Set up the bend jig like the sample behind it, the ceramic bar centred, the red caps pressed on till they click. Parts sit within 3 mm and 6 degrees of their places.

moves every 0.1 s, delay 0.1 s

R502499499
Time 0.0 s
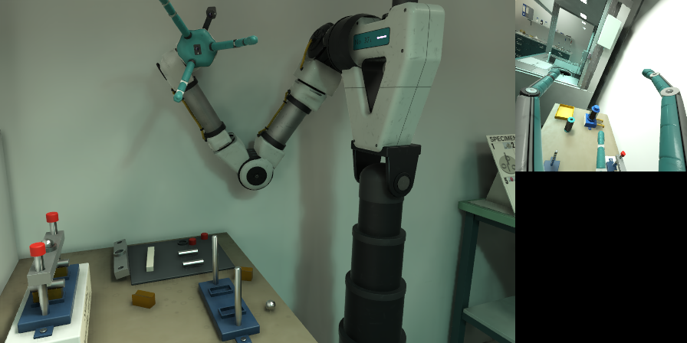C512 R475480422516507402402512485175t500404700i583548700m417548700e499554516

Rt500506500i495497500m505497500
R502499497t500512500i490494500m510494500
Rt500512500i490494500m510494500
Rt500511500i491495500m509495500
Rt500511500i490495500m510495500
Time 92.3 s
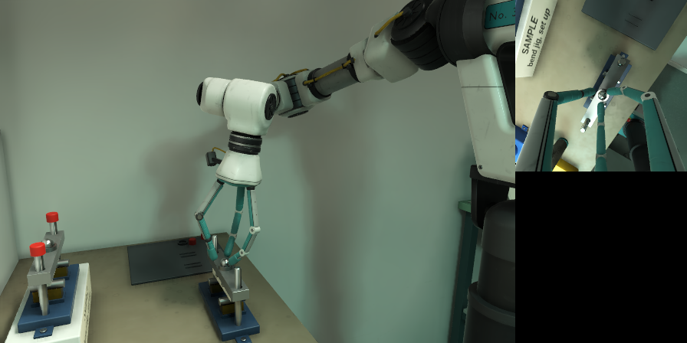C512 R485573420482598497593518532027t500480700i517510699m483510699e525501506

R490461529503494502500i502501500m498501500
R485475544504492505500
R483492555506490508500
R481505560508489510500
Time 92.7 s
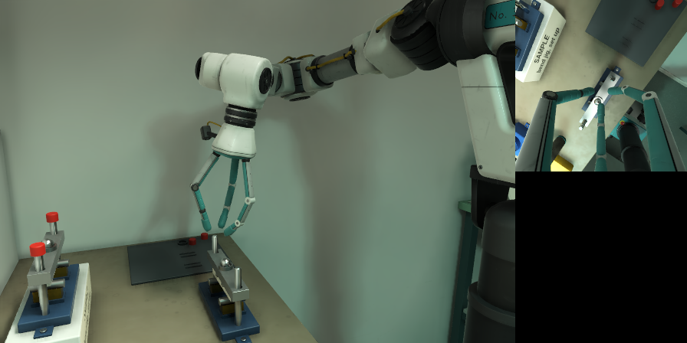C512 R481564430479598499590520539031t500478700i519511699m481511699e528492511

R481512560509488509500
R480516560509487506500
R479517560509487502500
R479517560509486500500
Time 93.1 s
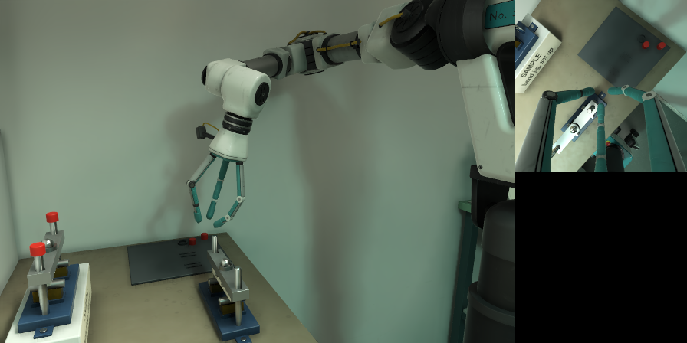C512 R473568451470595505582523553031t500478700i519511699m481511699e538474519

R479517560509487499500
R479517560509487499500
R478518561507487497500
R477518561505488493500
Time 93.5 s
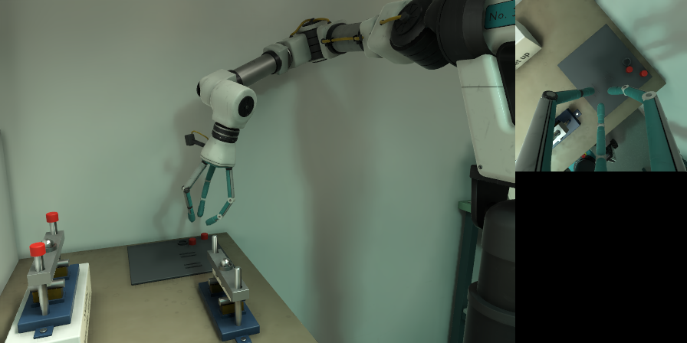C512 R465575471470595510572515567031t500478700i519511699m481511699e542465520

R478521559502489490500
R479524555500491488500
R483526544499493490500
R489526528499495493500
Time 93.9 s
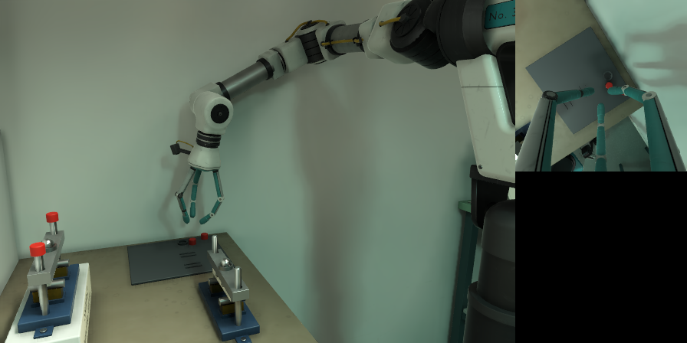C512 R457584493482598509564505576031t500478700i519511699m481511699e541468520

R495520514
R499511505
hold
hold
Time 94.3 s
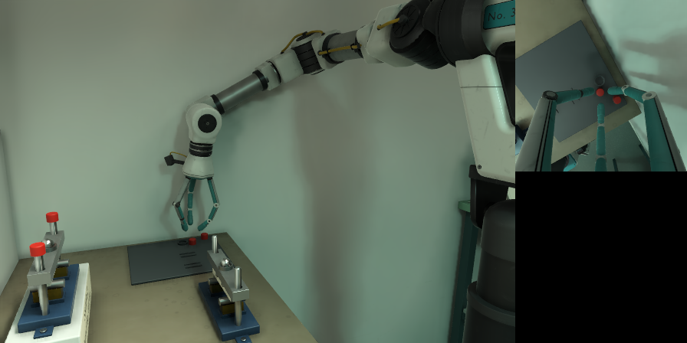C512 R456590497485599508562503578031t500478700i519511699m481511699e539473520

hold
R502506498
R502514498
R502520498
R501522499
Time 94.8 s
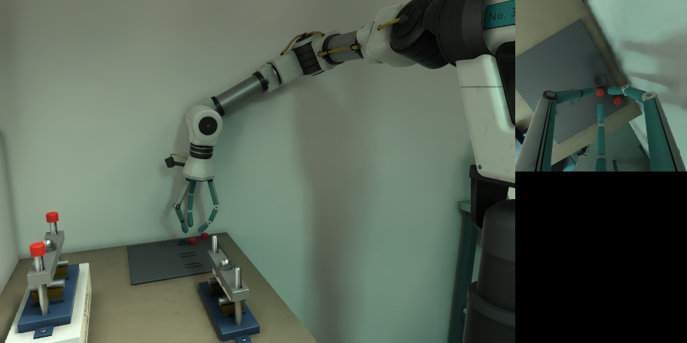C512 R456592496485599508562503578031t500478700i519511699m481511699e539474519

R502519499
R502516499
R502509499
R501504499
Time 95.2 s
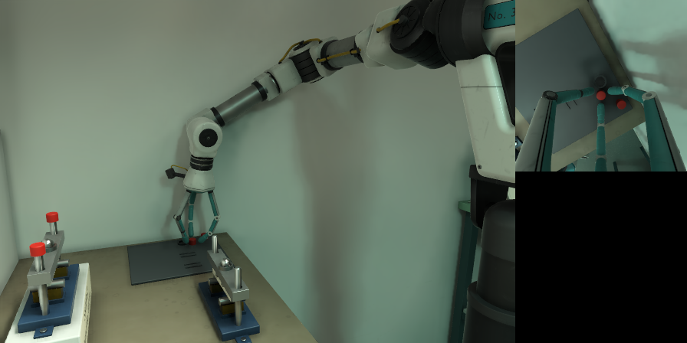C512 R456599496485599508563503578031t500478700i519511699m481511699e538479519

hold
Rt500503500i498499500m501500501
Rt500509500i493496500m506497501
Rt500512500i490494500m509495501
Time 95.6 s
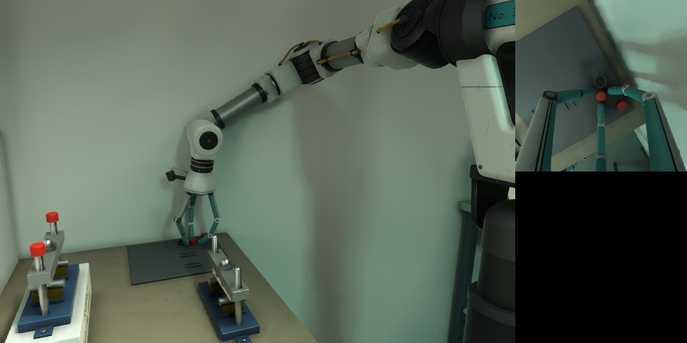C512 R456600496485599508563503578028t500480700i518511699m482510699e538480518

Rt500506500i491495500m509495501
Ri499499499m500499500
Rt500505498i493496497m505497498
Rt500510496i488494495m509495496
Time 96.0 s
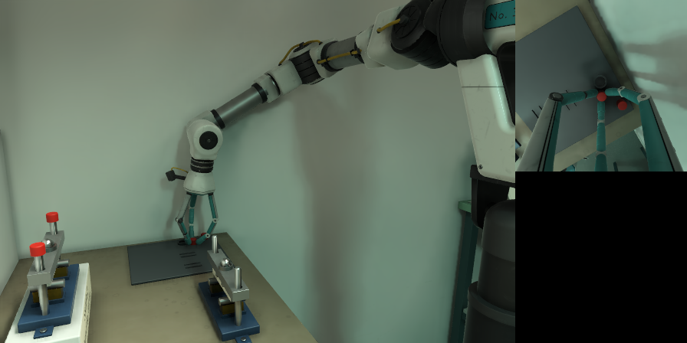C512 R456600496485599508563503578017t500486700i514508700m487507700e538480518

hold
Rt500508497
Ri489493496
Rt500506498
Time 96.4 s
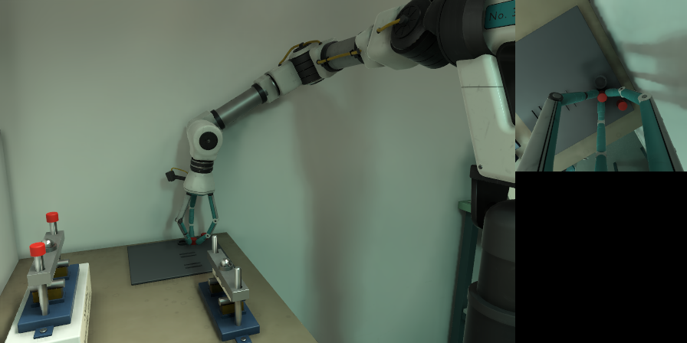C512 R456600496485599508563503578014t500489699i513508700m488507699e538480518

hold
hold
R503488497t500513495i482489492m517491493
R507476492501500502500t500521491i472483486m527485487
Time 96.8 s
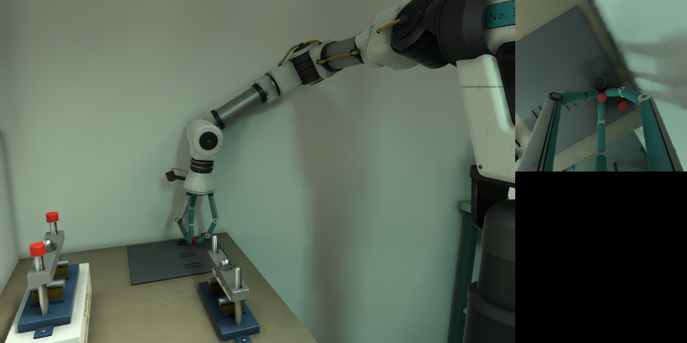C512 R456600496485599508563503578015t500488699i513508700m488507699e538480518

R518466479502500505500t500523490i470482484m529483485
R530464464504500509500t500521491i469481484
R541468452503500511500m528484486
R545473446502500510500
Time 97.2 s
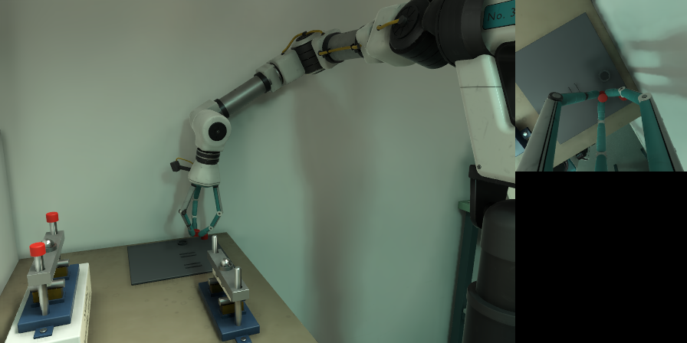C512 R462590489478597511562505578012t500490698i513508699m489507698e541467520

R546476445500500507500
R544478444498501503500
R540478443496501499500
R536478441495501496500
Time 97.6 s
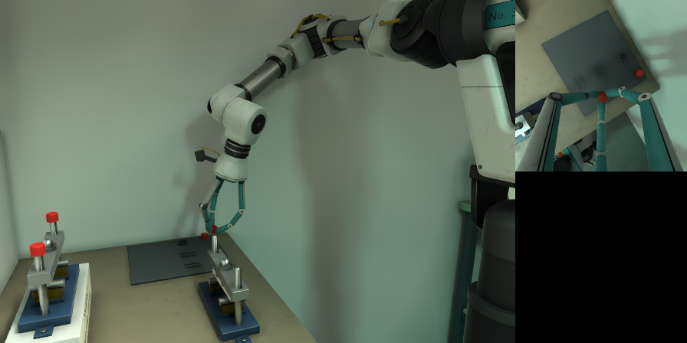C512 R476582471470595511562510578012t500490698i513508699m489507698e543462520

R531478439493500491500
R526478436493500488500
R520478435493500489500t500520492m529485486
R517478433494500492500
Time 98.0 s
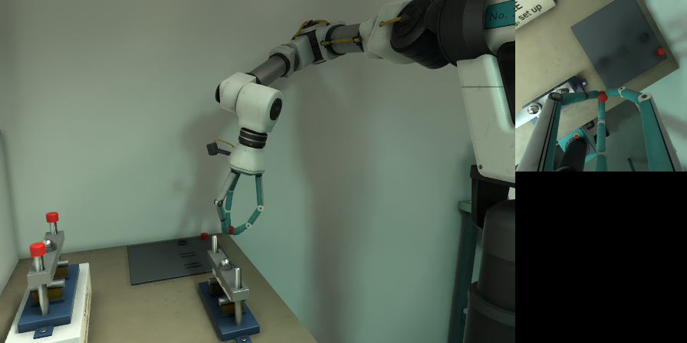C512 R486576453478597505563510577012t500490698i513508699m489507698e541468520

R512478431496501496500e470561480
R508479430497501497500
R504480429499501495500
R501481429500501490500
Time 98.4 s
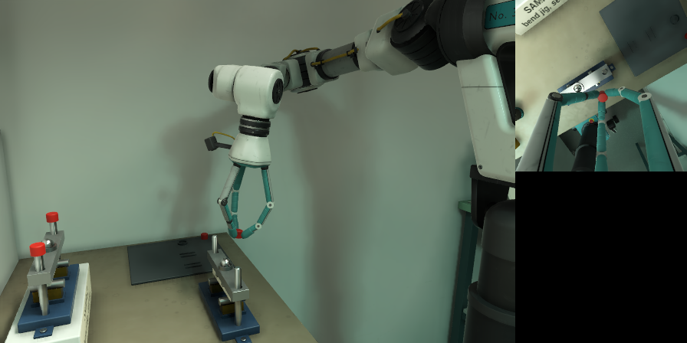C512 R491569430485599500564510576012t500490698i513508699m490507698e531489513

R500487430502500487500
R500494434503500486500e450537430
R501506452503500490500t500519493i468483484e465515451
R501515472e481498478
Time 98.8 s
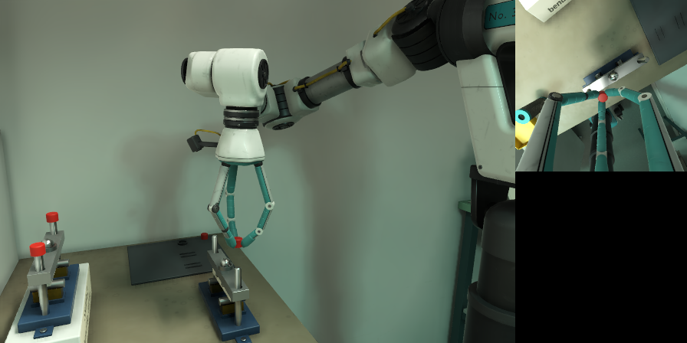C512 R492565407498600501566501575012t500490698i513507699m490508698e513510490

R502515490e494494496
R502508498500500500500
hold
hold
